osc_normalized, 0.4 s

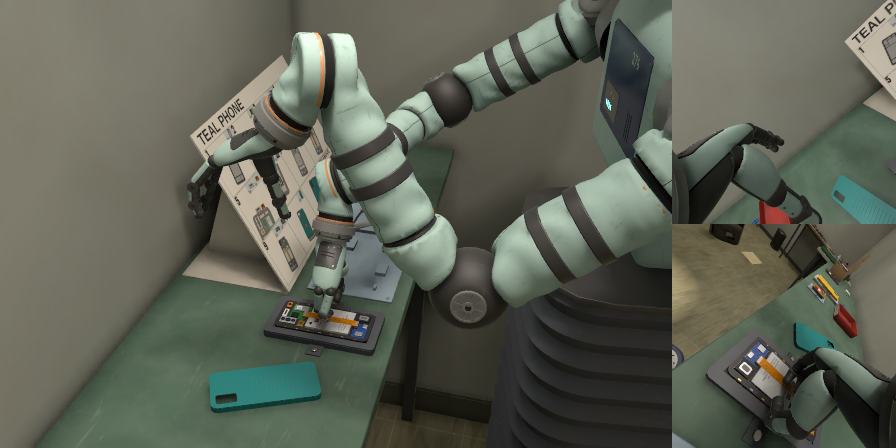R 444 30 25, -3 -17 -98, 24 96 -17, 10, tips 14 24 91, 15 56 92, 5 37 62. L 535 188 284, 0 0 -100, -100 0 0, 81, tips 13 10 103, 18 -89 104, 3 -90 105. Base. Camera 346 899 695, 9 -86 -51, -99 -11 1

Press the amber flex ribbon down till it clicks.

[-0.004, 0.000, -0.017, 0.000, 0.000, 0.000, 0.76, 0.000, 0.000, 0.000, 0.000, 0.000, 0.000, 0.000, 0.000, 0.000, 0.000, 0.000, 0.000, 0.000, 0.000, 0.000, -1.00, 0.000, 0.000, 0.000, 0.000, 0.000, 0.000, 0.000, 0.000, 0.000, 0.000, 0.000, 0.000]
